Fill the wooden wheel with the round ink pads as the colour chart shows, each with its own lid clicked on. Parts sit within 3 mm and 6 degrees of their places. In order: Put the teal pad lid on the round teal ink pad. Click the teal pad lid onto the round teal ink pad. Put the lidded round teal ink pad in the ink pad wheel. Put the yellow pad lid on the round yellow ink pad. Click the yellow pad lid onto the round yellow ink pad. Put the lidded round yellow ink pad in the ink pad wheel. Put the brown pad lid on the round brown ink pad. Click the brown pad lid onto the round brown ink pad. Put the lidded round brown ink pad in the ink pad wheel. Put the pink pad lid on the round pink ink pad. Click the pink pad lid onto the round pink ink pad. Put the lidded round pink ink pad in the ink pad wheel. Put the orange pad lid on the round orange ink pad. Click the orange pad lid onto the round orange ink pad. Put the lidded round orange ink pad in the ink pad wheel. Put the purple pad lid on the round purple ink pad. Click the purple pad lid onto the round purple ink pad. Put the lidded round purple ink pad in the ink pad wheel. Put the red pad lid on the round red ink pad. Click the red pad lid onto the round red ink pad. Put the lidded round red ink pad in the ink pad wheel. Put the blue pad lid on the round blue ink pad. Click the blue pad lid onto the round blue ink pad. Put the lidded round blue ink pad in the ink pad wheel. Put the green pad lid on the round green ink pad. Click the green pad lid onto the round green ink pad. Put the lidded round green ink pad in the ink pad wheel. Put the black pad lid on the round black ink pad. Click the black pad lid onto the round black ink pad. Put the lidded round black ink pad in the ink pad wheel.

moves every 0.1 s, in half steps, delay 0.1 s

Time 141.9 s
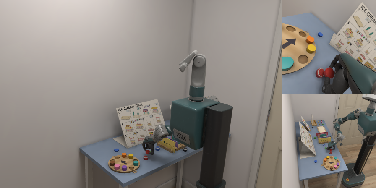C516 R520714640499600501441499580017t517525606i517568608m507545563r490543556l478541551e610665658

R480524486
R488522490
R495520493
R500518497
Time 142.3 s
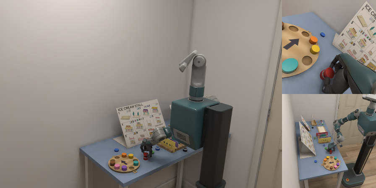C516 R516718639499600501441499580017t517525606i517568608m507545563r490543556l478541551e607668657

R501514498
R498512499t499504498i501493497
R498506499t500501499i501497499
Rt500499500i500501500
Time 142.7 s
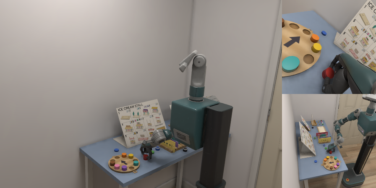C516 R516721639499600501441499580017t517525606i517568608m507545563r490543556l478541551e607669656

R501498498t500498500
R500494497t500497500i500502500
R500482497t500497500i500502500e497490510
R497470500t499495500i499506500m500500502r500499501l500499501
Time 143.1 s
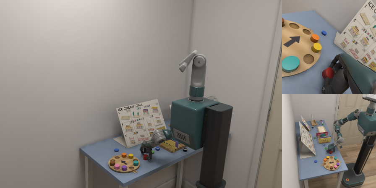C516 R516720639499600501441499580020t517522606i517570608m507545563r490543556l478541551e607668656

R485474518m500499505r500499502l501498503
R473490535t499498500m500498507r500498506l500498505
R476510529m500499507r500499504
R489524509m500500506r500498504
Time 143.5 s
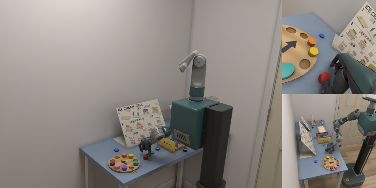C516 R513717643499600501441499580026t516518606i516575608m507543569r490541560l478539555e605666658

R500540497r500498503l501500502
R503552497r500499503
R504552498l501500502
R506548502t503497502r500500502l500500502
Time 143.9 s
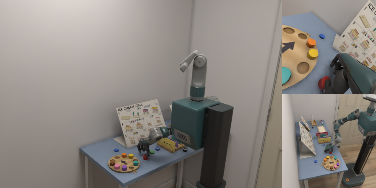C516 R512719643498600500440499580024t513521605i516575608m507544574r490539564l479539557e604667657

R505524504t504496503m500500501r500501502e504500501
R505498504t505495503
R503488503t505495503l500500501
R505484494t503496502
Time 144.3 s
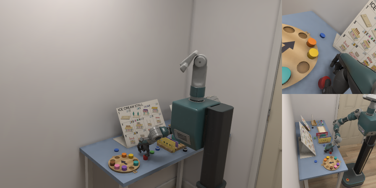C516 R512719644500600500440501580026t517519607i516575608m507544574r490540566l479539559e604666658

R517486473
R530492458t498501499
R523498467t498502499
R509500486t498502499
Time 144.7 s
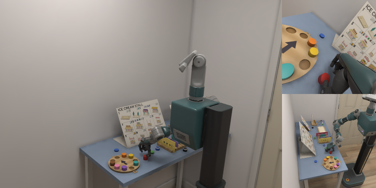C516 R516717639499600501440499580028t518517607i516575608m507544575r490540566l478539560e607667657

R500500497
hold
hold
hold
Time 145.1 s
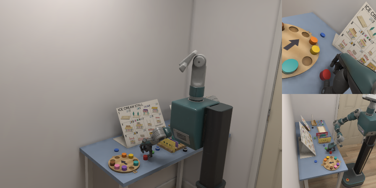C516 R516717639499600501441499580026t516518607i516575608m507544575r490540566l478539560e607667657

hold
R501502498
hold
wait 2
R499510494
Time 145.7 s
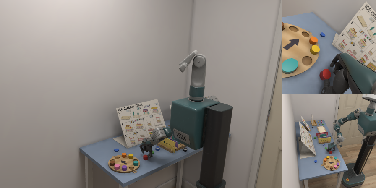C516 R517717639499600501441499580026t516518607i516575608m507544575r490540566l478539560e607667657

R499522494
R499526494
R500522497t500503500i500497500
R500512497t501508500i501491500
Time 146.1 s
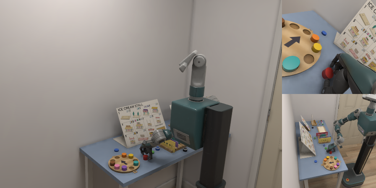C516 R517721638499600501441499580026t516519607i516575608m507544575r490540566l478539560e607669655

R500506497t501512500i501488500
Ri502488500
Rt500500499i500499499
Rt500498498i501496497m500500498r500500499l500500499
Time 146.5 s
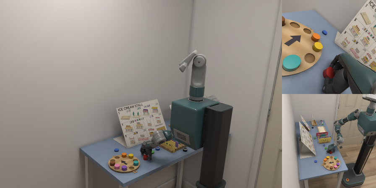C516 R516722638499600501441499580016t517525608i517567610m507544575r490540566l478539560e607669655

R500500497t500502497i501494495m500500497r500500497l501500497
R498488499t500505498i501493497m500500497e495490509
R494472498500498500500t500506498i501492498m500500497r500500497l501501497
R483456499500494500500t500507498m500500497r500500497l501501497
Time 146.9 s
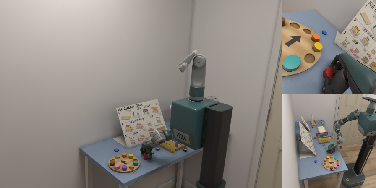C516 R516720638499600501440499580016t517524606i517567607m507544571r491540563l479539557e607668657

R464450496500488500500m500500497
R434456497500484500500m500500497r500500497l500500498
R409470497501480498500
R395482498500478500500i502491496m500500497r499500497l500500498e416484500
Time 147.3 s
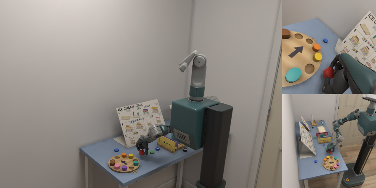C516 R504712638499600501432499573015t517525607i517567608m507544567r491540560l479540554e597666658

R392488498500478500500e418482499
R395490498500478500500m500500497r500501498l500501498e420482493
R398492498500480500500e424482488
R410496498500482503500
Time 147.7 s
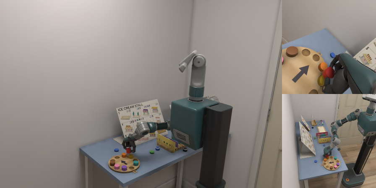C516 R483709638500600501422500562015t517525607i518567608m507544564r490541557l479541552e580662657

R429502498500486503500m500501499r499501499l500501499
R454510498500490500500
R473512498500492500500
R490510497r500502499
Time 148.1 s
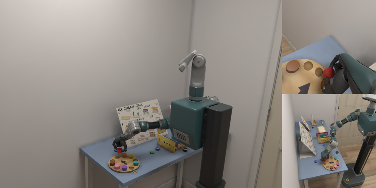C516 R472711638500600501417500555016t517525607i518567608m507545563r490541556l478542551e572660654

R497504497
hold
hold
R494506492
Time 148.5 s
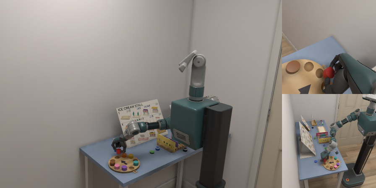C516 R471712638500600500416499555016t517525607i518567608m507545563r490543556l478542551e572661654

R487514484
R486522483
R492526488
R497526495
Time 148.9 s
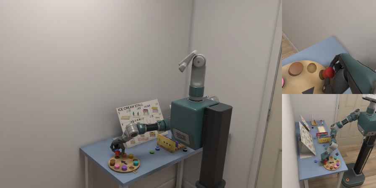C516 R469715636500600500416499555016t517525607i518567608m507545563r490543556l478542551e569662651

R500524497
R501520498
R500518497
R501512498
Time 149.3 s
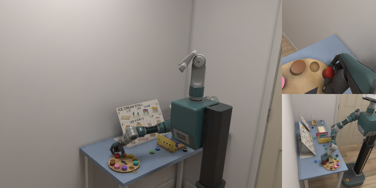C516 R469720636500600500416499555016t517525607i518567608m507545563r490543556l478542551e570664650

hold
hold
hold
R500500497t501504498i501493497
Rt500501499i500497499
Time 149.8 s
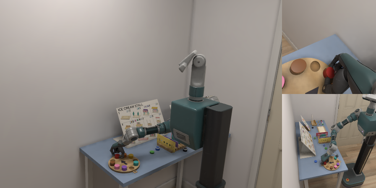C516 R469721636499600501416499555016t517525607i518567608m507545563r490543556l478542551e570664650

R500498497t500499500i500501500
R498496499t499498500i500501500
R499484502t499498500i500502500e496488507
R499474507503500500500t499497500i500502500e495482512
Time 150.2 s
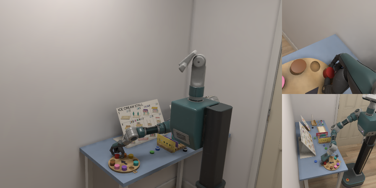C516 R469720636500600500416499555019t517523607i518569608m507545563r490543556l478542551e570664650

R497468529509500495500t499494500i499506499m500500502r500499501l500499501e488476514
R493474552516500490500i499506500m500499505r500499502e481472513
R488482576522500487500t500498500i499504500m500500506r500498506l501498505e474468512
R488492589524502484500m500500506r500499504l501499504e472468508
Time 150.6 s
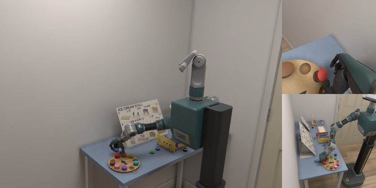C516 R468715644504600508416499555027t516517607i517575608m507544567r490542557l478541552e568660652

R489500585523502485500m500500506r500499507e473474501
R491506568519500487500l501499503e475480495
R494514545515500492500r500499504e482490493
R497514526509500495500l500499503
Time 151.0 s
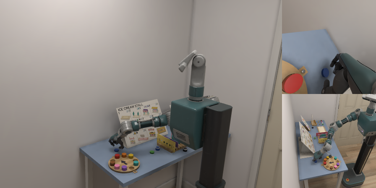C516 R466716661514596523417499555026t516518607i516575608m507544573r490540565l479539557e562654653

R499510510m500500501r500500501
R502502501503500500500
Rl500501501
hold
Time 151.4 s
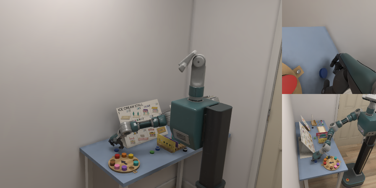C516 R466717663515595525417499555026t516518607i516575608m507544574r490540566l478539559e561654652

R500502497
R499512502
R499522502
R500530503
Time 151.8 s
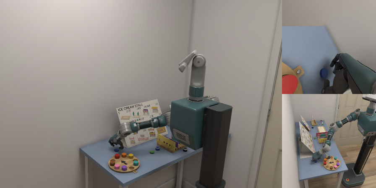C516 R466719664515595525417499555026t516518607i516575608m507544574r490540566l478539560e561655651

R500530500
R500524500
R500518497t500503500i500497500
R500510497t501509500i501491500
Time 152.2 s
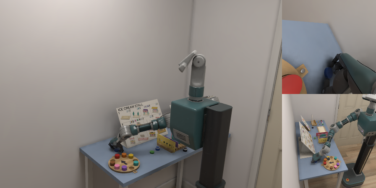C516 R466724664515595526417498555026t516519607i516575608m507544574r490540566l478539560e560657649

R501508496t501512499i501488500
Ri501488500
Rt500499500i500499500
R504508498t500498498i501497498m500500498r500500498l501500499
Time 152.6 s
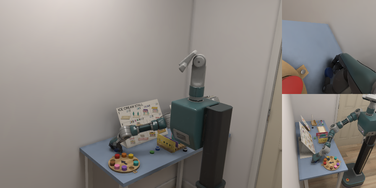C516 R465724664515596526417498555016t517524607i517568608m507544574r490540566l478539560e560657649

R505506497t500502498i501495497m500500497r500500497l501500497
R510496498t500504499i501494498m500500497r500500497
R517482498t501507499i501493499m500500497r500500497l501500497
R537472502i501492498m500500497r500500497
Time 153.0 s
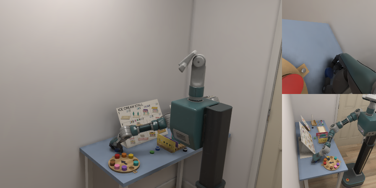C516 R467724664515595525417499555017t517524606i517567607m507544571r490540563l479539557e561657650

R560468506t501504499i501494499m500500497r500500497l500500498
R588472511i501495499m500500497r500500497l500500498e580492551
R603476513t500504498i501494498m500500497l500500498e594488553
R612480513t500505498i501493498m500500497r500501497l500501498e601488548
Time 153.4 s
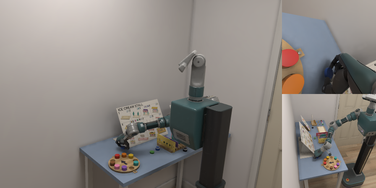C516 R483718666515595526417498555016t517524607i517567608m507544567r490540559l479539554e577656660

R613482511t500506498i501492497m500500497l500501498
R612484513m500500497
R612486513m500501498r499501499l500501499
R613488514t500507497i502491497l500501499e607476519
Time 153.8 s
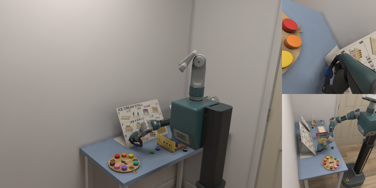C516 R503715669515596526417498555016t517525607i517567608m507544564r490541557l479541552e594654666

R612488513r500501499e608468514
R610490511
R606492510
R590494510t499505498i500493497r499502499
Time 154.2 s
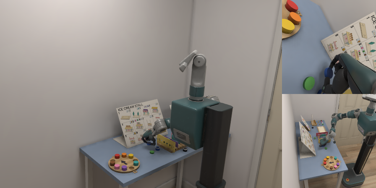C516 R529713673515596526417498555016t517525607i518567608m507545563r490542556l478541551e621647668

R573500509t499502498i500495498
R550504505t499502499r500501500
R531508503m500500501r500499501l500500501
R516506500i501495498m500499502r500499502
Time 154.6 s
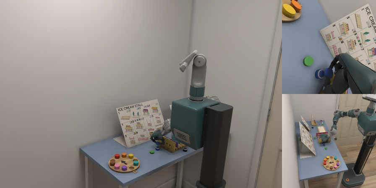C516 R540713674515596526417498555017t517525607i517568608m507545563r490543556l478542551e632644667

hold
R500498497
hold
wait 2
R494506495
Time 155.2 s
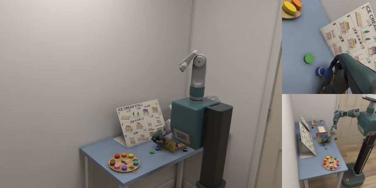C516 R541714674515595526417498555016t517524607i517567608m507544565r490542558l478542552e633644666

R490512494
R490520494
R492522494
R497520495
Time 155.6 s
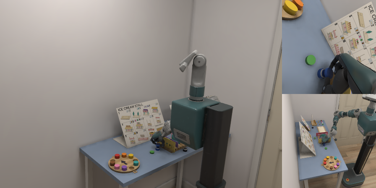C516 R539717674515595526417499555016t517524607i517567608m507544565r490542558l478542552e631646666

R500516497
R501514498500500500500
R500512497t500501499i500496499e497498503
Ri500499500
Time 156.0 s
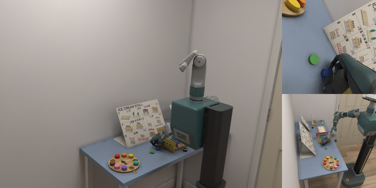C516 R539720674515596525417499555016t517524607i517567608m507544565r490542558l478542552e630647666

Rt500499500i500501500
R500498497i500501500
R500496497t500498500i500502500
R500482497t500497500i500502500
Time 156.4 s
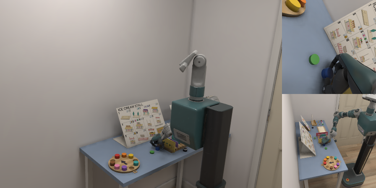C516 R539720674515596525417499555019t517523607i517570608m507544565r490542558l478542552e630647666

R497470500t499494501i499506500m500500501r500500501l500499501
R478476513500500500500t499496500m500499505r500500503l501499504
R462492523m500500506r500500504l500500503
R468510520t500500499m500500506r500501504l500500503
